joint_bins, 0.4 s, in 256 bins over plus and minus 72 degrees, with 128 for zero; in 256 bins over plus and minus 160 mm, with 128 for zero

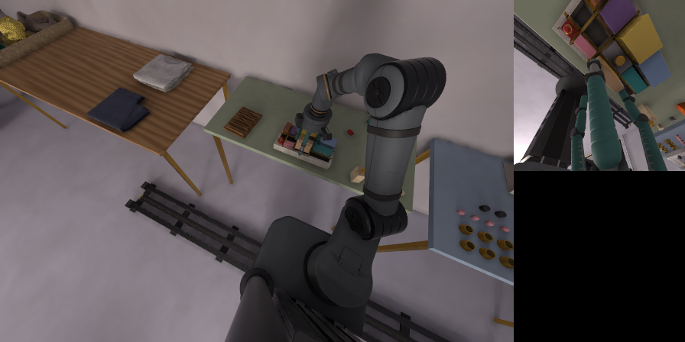R joints 10 -47 30 103 -14 54 -66, 510 202 118, 0 1 -100, 100 -1 0, 83. Torso joints 759. Base. Camera -2 196 753, 42 20 -89, 43 -90 0

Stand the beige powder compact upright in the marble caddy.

129 127 133 130 131 119 131 154 128 128 128 128
